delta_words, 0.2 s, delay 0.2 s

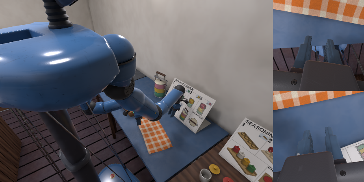R 219 792 803, -22 97 -6, -27 0 96, 26. L -36 783 730, 3 100 2, 26 1 -96, 26. Base. Camera 1749, -4 57 82, 100 6 0

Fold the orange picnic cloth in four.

R left 43 down 55 near 5 open 18 L right 20 down 63 away 14 open 18 B500500500
